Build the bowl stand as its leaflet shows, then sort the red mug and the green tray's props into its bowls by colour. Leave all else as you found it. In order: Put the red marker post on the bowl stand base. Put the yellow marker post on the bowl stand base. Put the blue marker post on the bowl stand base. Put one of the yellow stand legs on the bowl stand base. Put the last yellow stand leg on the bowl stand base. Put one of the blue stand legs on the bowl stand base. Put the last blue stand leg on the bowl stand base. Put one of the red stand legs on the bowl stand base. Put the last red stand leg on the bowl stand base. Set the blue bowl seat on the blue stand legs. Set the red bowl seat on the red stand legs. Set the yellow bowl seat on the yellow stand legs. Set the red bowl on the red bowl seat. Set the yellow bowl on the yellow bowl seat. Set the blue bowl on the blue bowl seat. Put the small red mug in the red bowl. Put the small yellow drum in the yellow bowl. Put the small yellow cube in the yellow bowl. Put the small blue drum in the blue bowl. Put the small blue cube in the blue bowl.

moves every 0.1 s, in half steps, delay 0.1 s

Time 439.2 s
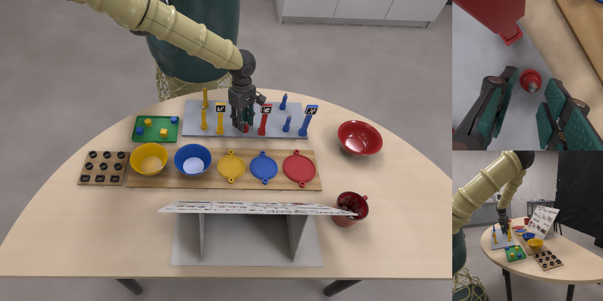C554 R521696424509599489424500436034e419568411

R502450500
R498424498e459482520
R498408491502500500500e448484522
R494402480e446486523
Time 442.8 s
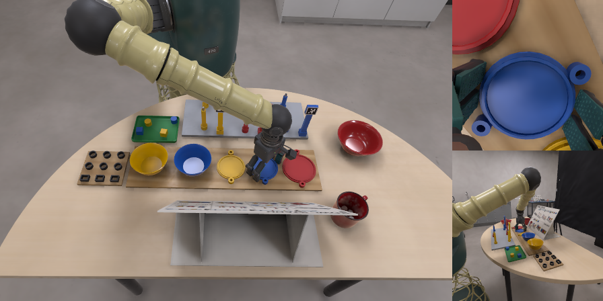C554 R538704382500600500426500433093e431591396

hold
hold
R500482502
R500458502
R505432505e489472514
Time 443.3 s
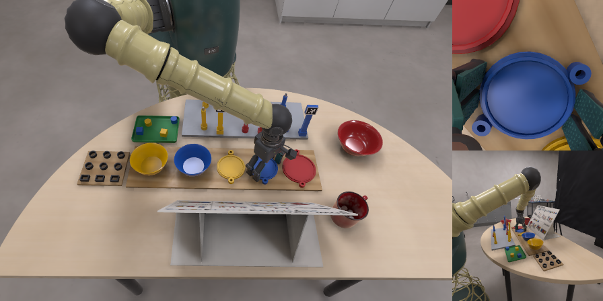C554 R538702382500600500426500433093e430588397

R512416509e492468519
R521408517e501462523
R531404527e511460525
R541410537e523460525
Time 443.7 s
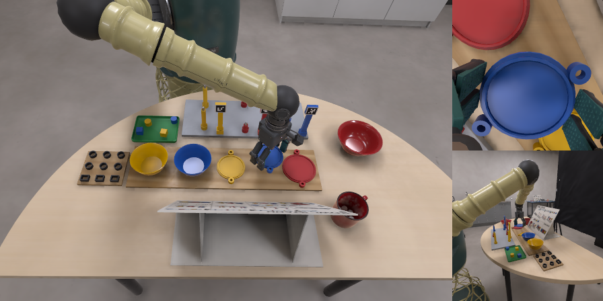C554 R541684384501600500426500433093e430580402

R547418547e531462525
R549428556e535464526
R550436564e539466527
R548448574e539468529
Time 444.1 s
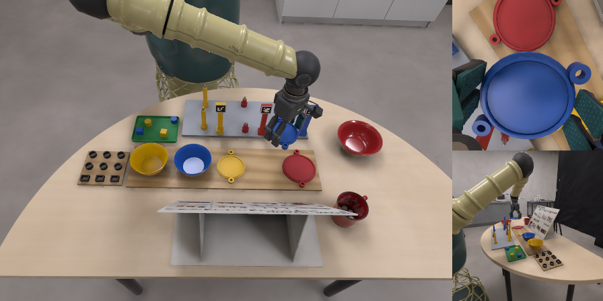C554 R551667395500600500426500433093e437572408

R546458583502500500500e539468529
R536474592e537472528
R528490598e533474528
R518514598e530480523
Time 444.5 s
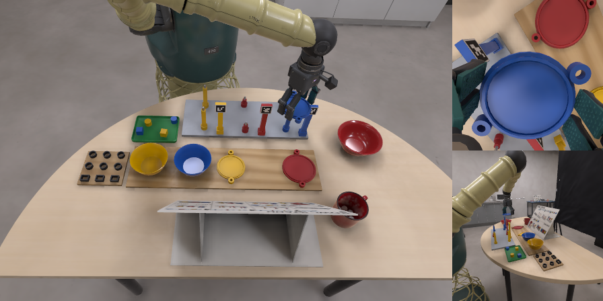C554 R560659414500600500426499433093e445565414

R510534594e529486516
R503556580e529498508
R498570559e531508500
R496572536e528514496
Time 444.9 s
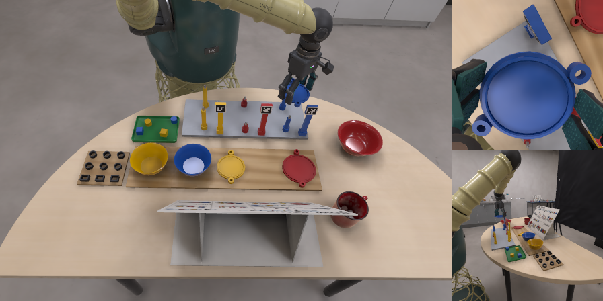C554 R562668433499600500426499433093e452564417

R498564520e524518493
R498550508e518516492
R500534502e514512493
R500516500e507506495
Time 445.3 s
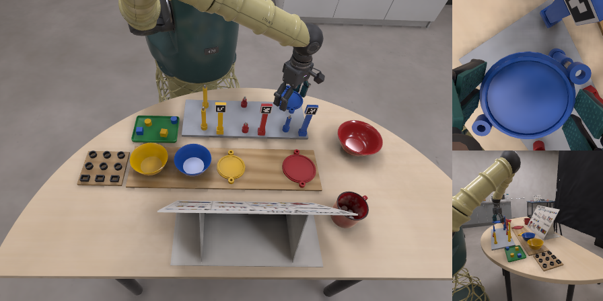C554 R561681436500600500426500433093e456567415

Re502502500
R500500500
hold
hold
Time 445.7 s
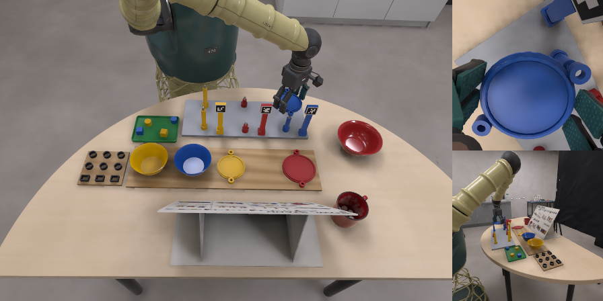C554 R561682436500600500426500433093e456567416

R500504500
R500508500
R500510500
R500510500
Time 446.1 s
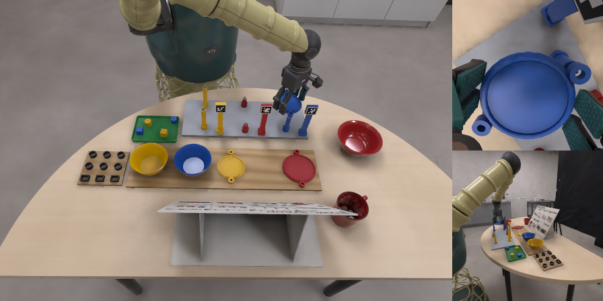C554 R561684436500600500426500433093e457568415

R500510502498500502500
R500512500
R500512500
R500510500
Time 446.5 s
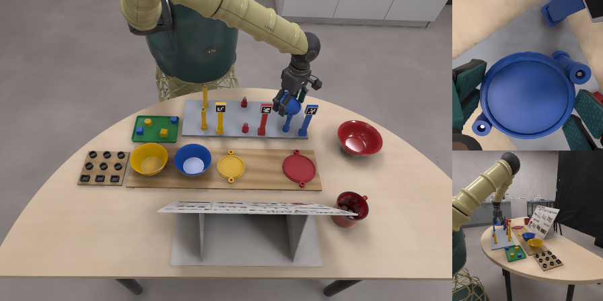C554 R561686436499600499426499433093e459568416

R500506502
hold
hold
R500504500500500500514
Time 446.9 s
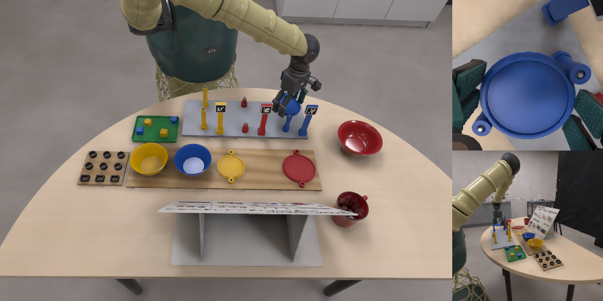C554 R561687436499600500426499433093e459568416

R500504500500500500509
hold
hold
hold
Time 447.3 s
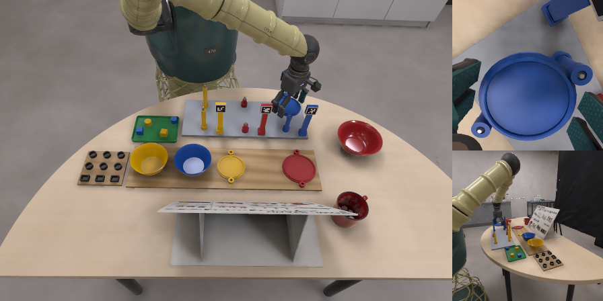C554 R561687436499600500426499433102e459568416

hold
R500474500e488496499
R501448496e477486503
R501424484500504500500e470478508
R504414470500508500500e465478509
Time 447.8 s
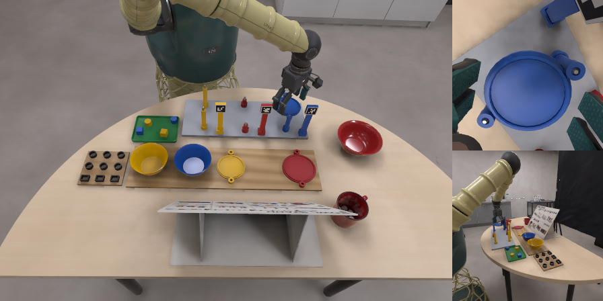C554 R561680436499600499426499433102e455565416

R506416452500510500500e468484507
R506426436500514500505e473490502
R507442420500518500500e482500496
R511460410500520500505e493508492
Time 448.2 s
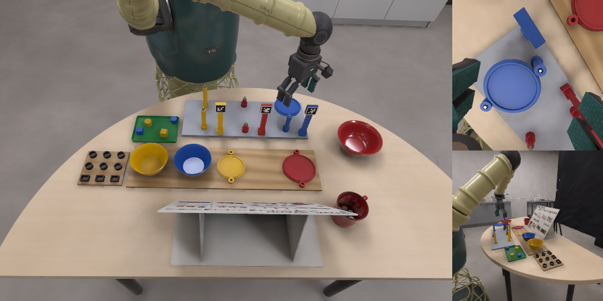C554 R562662424500600500420500440108e449563417

R513482403500520500500e503516486
R511502402500522500500e510522484
R510524404500520500500e517528479
R509544410500520500500e522536476
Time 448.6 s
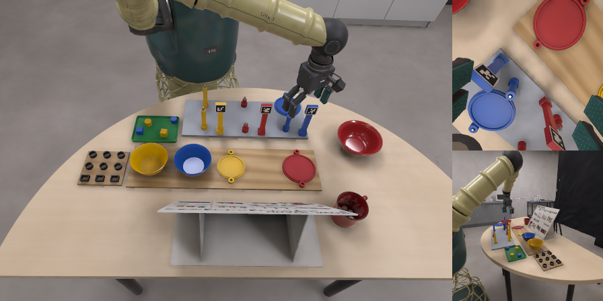C554 R565660403500600500411500454112e450568413

R509564422498518500500e524540474
R508578434498514500500e526544475
R507588450498510500500e526544475
R506596462498508500500e526546475
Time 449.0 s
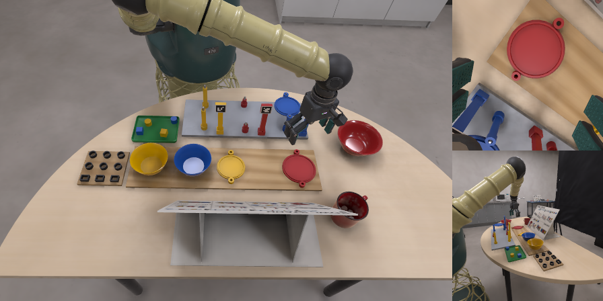C554 R567674387499600501406500465112e455578407

R503596476498506500500e523544478
R503588486e520540482
R501570494e515530487
R502550500e512520490
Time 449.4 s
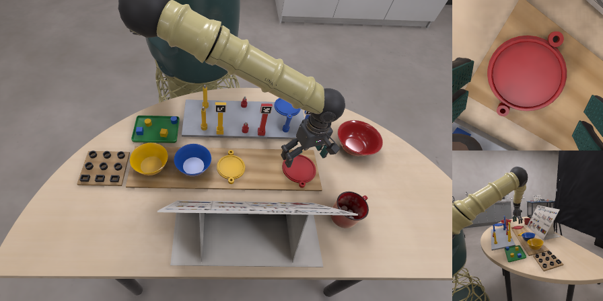C554 R568693382499600501405500468112e460587403

R500526500e505510495
hold
hold
hold
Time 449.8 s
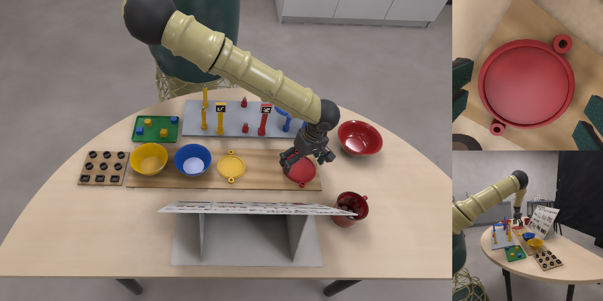C554 R568698382500600500405500468112e461588402

R502512502
R503524503500502500500
R504528501
R502524500
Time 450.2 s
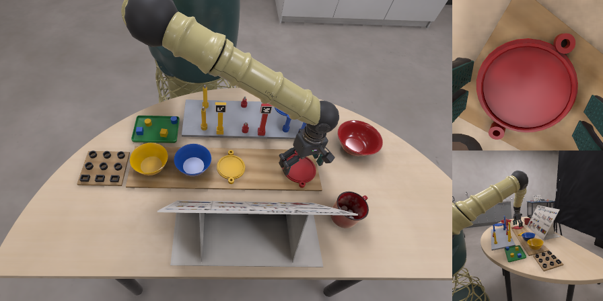C554 R568702382499600500405500469112e462590402

R500516500
R500510500
hold
hold
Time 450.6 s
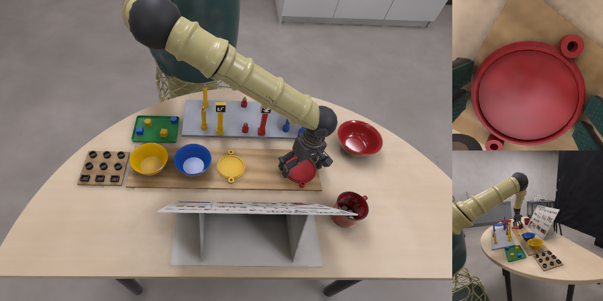C554 R568705382500600500405500469112e463591402

R500500500498500500485
hold
R500500502500500500500
hold
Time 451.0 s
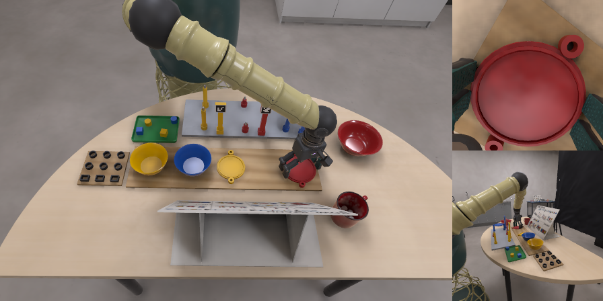C554 R568704382500600499405500469105e463590402

R500504500
hold
hold
R500484500e492498498
R500460502e487486503
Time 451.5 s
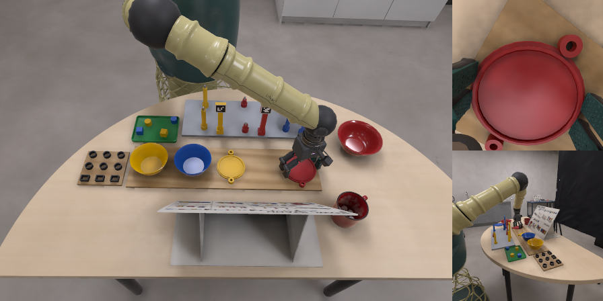C554 R568704382500600500405500469105e462590402

R494430507e479468512
R488412516e470454518
R480404526e462446523
R472404533e458442526
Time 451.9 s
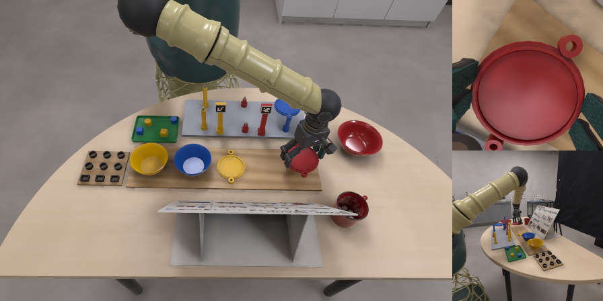C554 R566686385500600499405500469105e456581405

R466406542e451442528
R463412549e449444530
R458418554e444446531
R452422559e442448533
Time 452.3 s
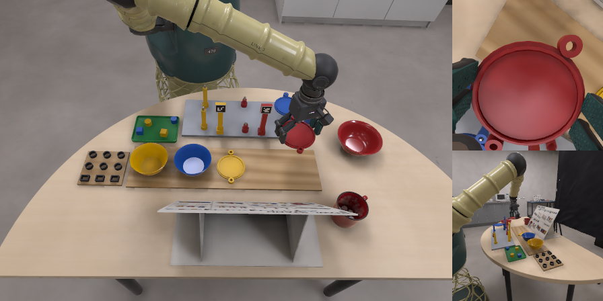C554 R557667395500600499405500469105e445568412

R449428565e440452534
R446436568e438456534
R443446574e438458534
R439458577e438462534
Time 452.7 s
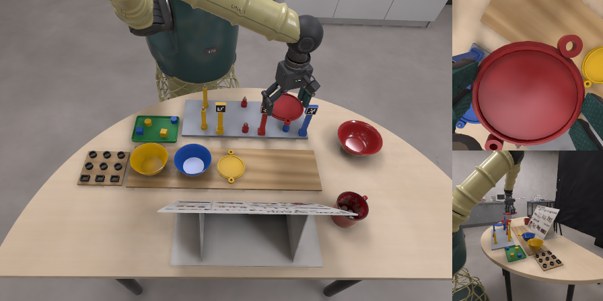C554 R546654409500600499405500469105e431558420

R436476580e438468532
R435496582e443476529
R440526577e455486519
R446552568
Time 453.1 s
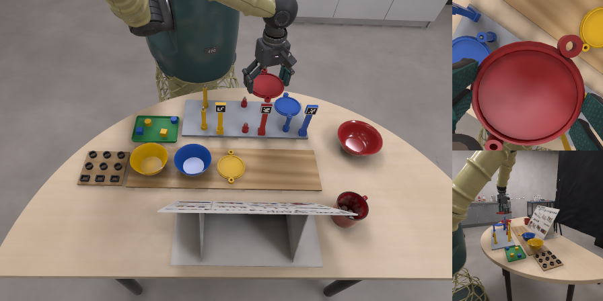C554 R532653426500600499405500469105e419552426

R458576552
R469592540e511510488
R480598526e525518477
R488594516e534518477
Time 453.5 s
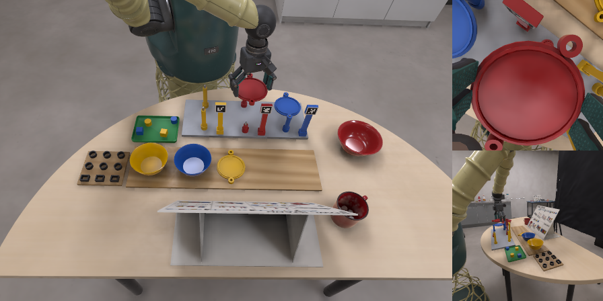C554 R524672435499600500405499469105e420553424

R494582509e537516481
R497568505e534516485
R498552502e525512487
R498534500
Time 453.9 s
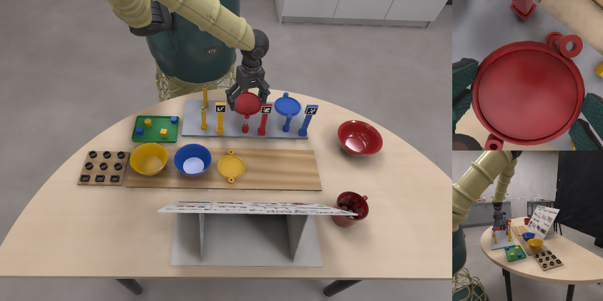C554 R523687437499600500405499469105e428557420

R500516500500498500500
hold
R500500500500500500500
hold
hold
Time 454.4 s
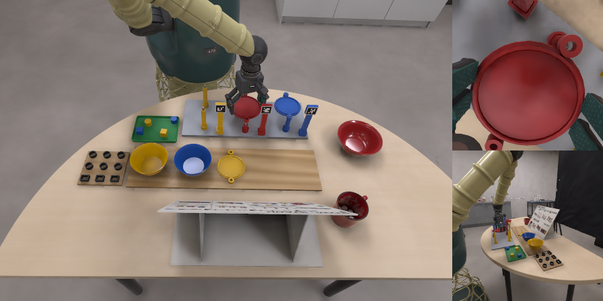C554 R523689437499600500405499469105e429558420

R502502500
R502504500498502500500
R500508498
R500510500
R500510500
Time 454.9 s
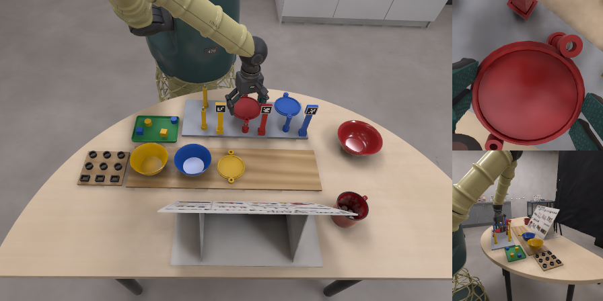C554 R523691436499600499405499470105e431557420

R500510500
R500512500
R500512500
R500510502
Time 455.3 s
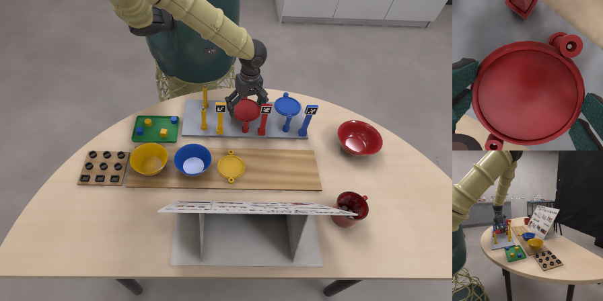C554 R523693436499600499405499469105e433558420

R500506502
hold
hold
R500500500
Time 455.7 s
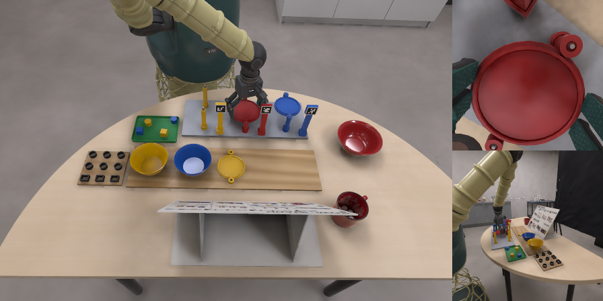C554 R523694436500600500405499470105e433558420

hold
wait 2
R500500500500500500514
hold
hold
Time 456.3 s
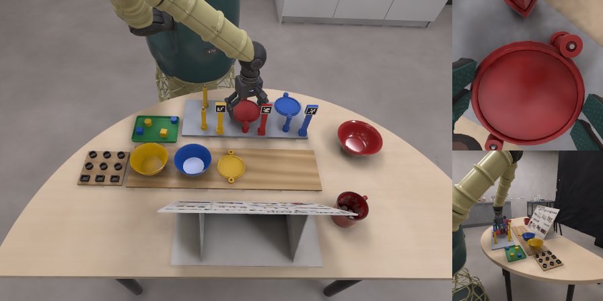C554 R523694436500600500405500470112e433558419

hold
hold
hold
R505474497
R512448490500498500500
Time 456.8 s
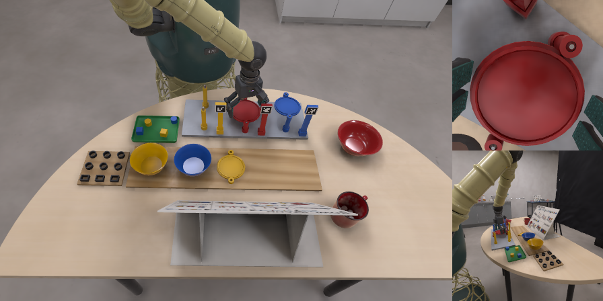C554 R524692436500600500405500470112e432557420

R531436470500496500500e480500500
R552440448500492500500e495514487
R567452428500488500500e513524476
R567470418500486500496e527532469
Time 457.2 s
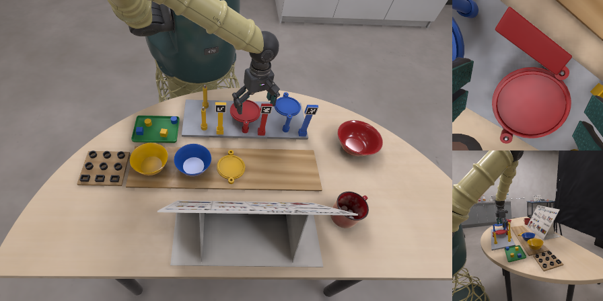C554 R534679426500600500407500464112e430559418

R559486408500484500500e526540465
R544500401500482500495e519546461
R516512397500480500500e500548461
R487522399498478500500e477548462
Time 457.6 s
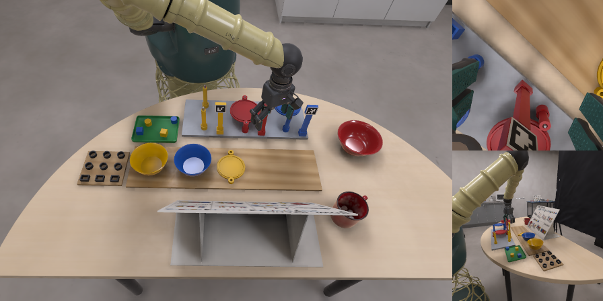C554 R543679405499600501412500452105e434569410

R454532410498480500500e452544467
R428538423498482500500e432538473
R412540442498484500500e420530481
R407540456500486500500e417526486
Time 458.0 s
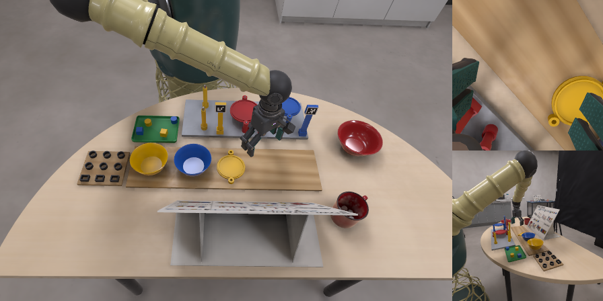C554 R529686389500600500420500440105e420578404

R409540466500488500500e422526491
R418542474500490500500e429524495
R440538483498494502500e454520496
R465532490498496502500
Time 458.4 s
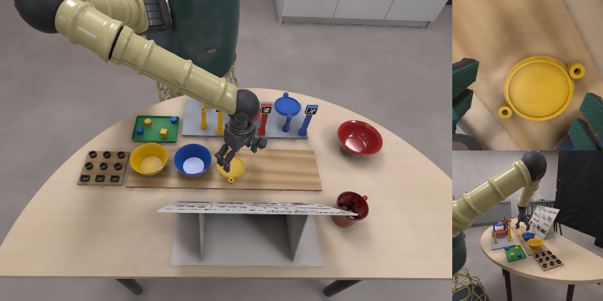C554 R512695382500600500425500434105e405583402

R486520497
hold
hold
hold
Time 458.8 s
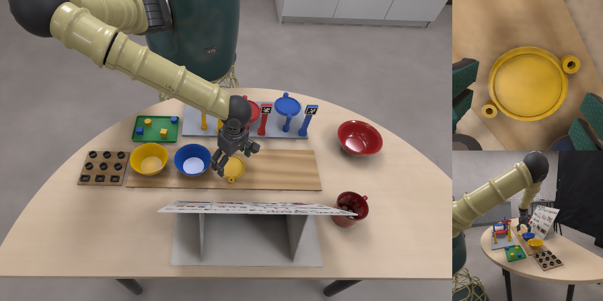C554 R510697382500600500426500433105e404584402

R500512498
R500524498
R502530498
R502526500
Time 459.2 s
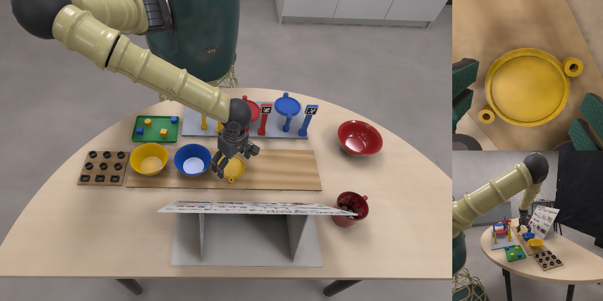C554 R510701382500600500426500433105e406586401

R500518500
R500510500
hold
hold
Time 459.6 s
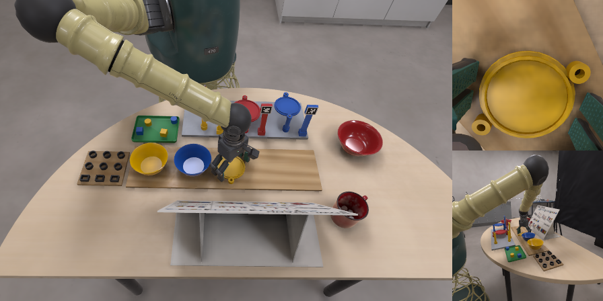C554 R510704381500600500426500433105e407586400

R500500500502500500478
hold
R500500500500500500500
hold
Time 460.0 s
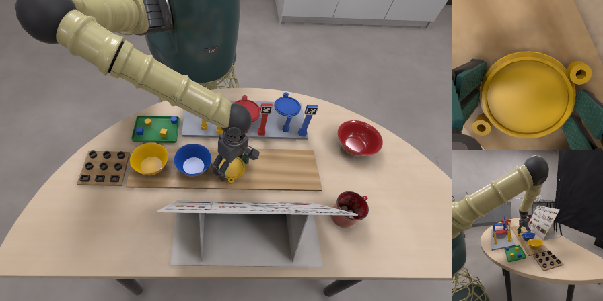C554 R510704381499600500426500433093e407587400

hold
hold
R500478502e491496504
R500452502e483486511
R499424504e477472522
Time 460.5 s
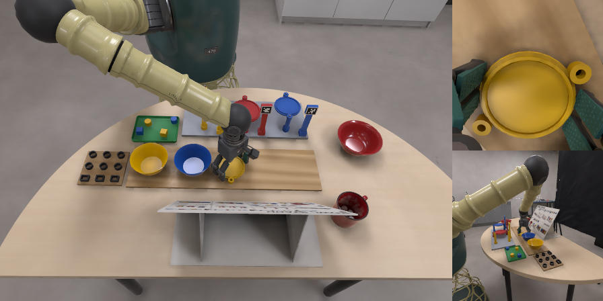C554 R510701382500600500426500433093e405585401

R498406510e473462529
R494394519e468458534
R488392526e465456538
R483398539e463458541
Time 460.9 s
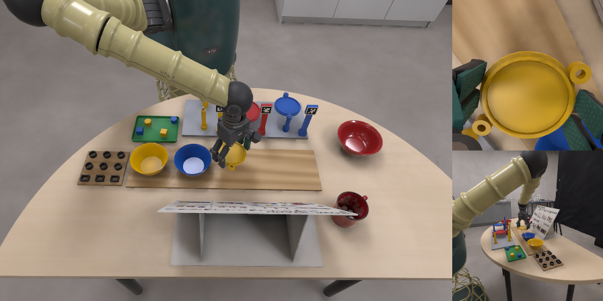C554 R509681384500600500426500433093e398576408

R478406553e458460542
R471418569e453462545
R464432582e451466547
R460454592e450474544
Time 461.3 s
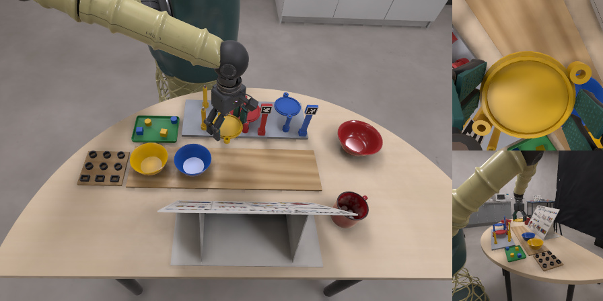C554 R503661397500600500426500433093e388568418

R459474597e450480540
R458496601e454488535
R458514601e459492528
R459532596e469498520
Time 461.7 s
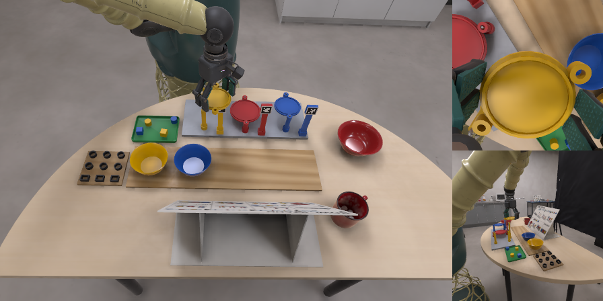C554 R494657418500600499426499433093e377565426

R463548586e479500512
R472558566e491504502
R482558545e504506493
R491550525e509508488
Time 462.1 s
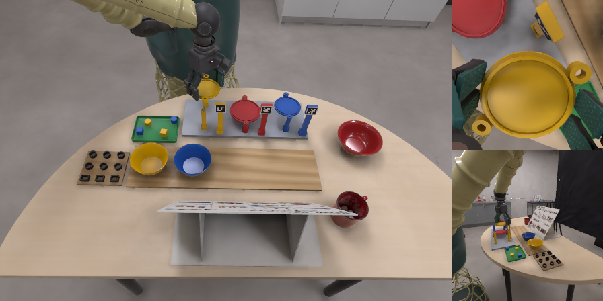C554 R487668434499600500425499433093e375565427

R496536509e511506488
R500518502e506504491
hold
hold
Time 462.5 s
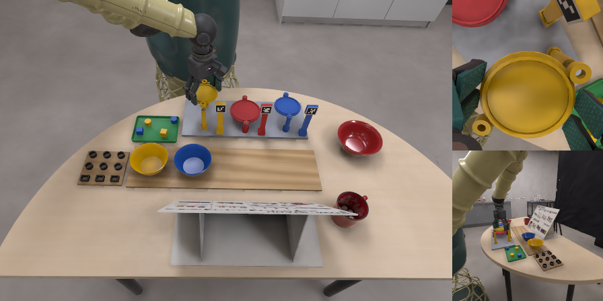C554 R486674436499600500425500433093e377566426

hold
R502502502
R502504502
R502506502
R500510500
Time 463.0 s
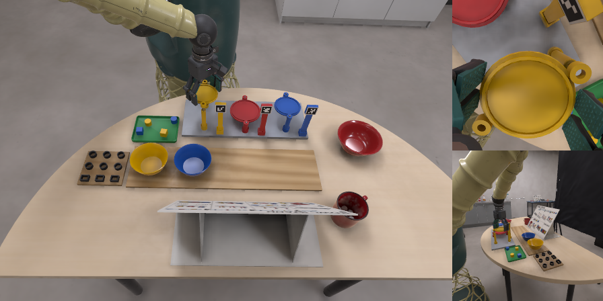C554 R486675437499600500425500433093e378566425

R500512500
R500510500
R500510500
R500510500
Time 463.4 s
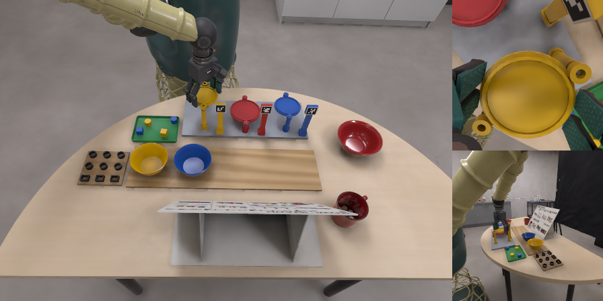C554 R486677437499600501425500433093e379566424

R502510500
R502508500
hold
hold
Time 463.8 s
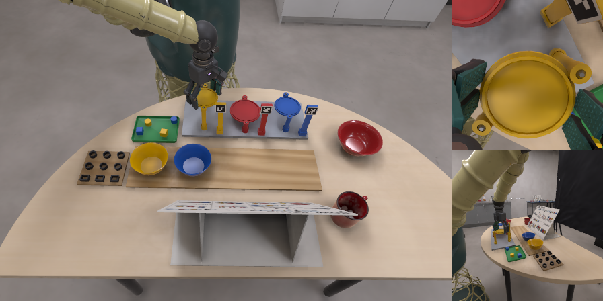C554 R486679437499600500425500433093e380566424

R500500500
hold
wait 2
R502500500500500500514
R502500500500500500509
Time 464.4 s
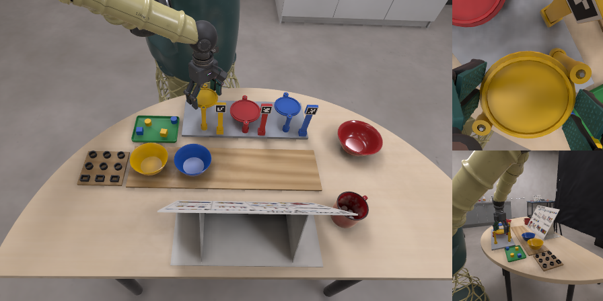C554 R486679437499600501425500433097e380566424

hold
hold
hold
hold
R502474500
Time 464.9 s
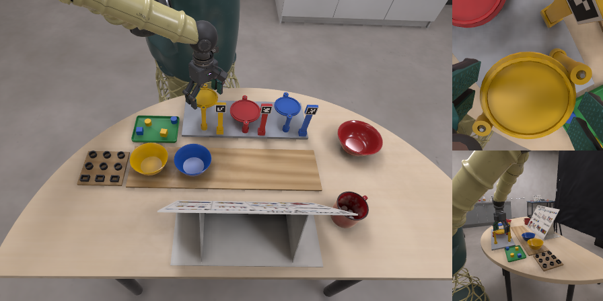C554 R486679436499600501425500433102e380566424

R506446499
R526426493501500496500e492488519
R550420484503498495497e509490506
R573426475507498495500e535488491
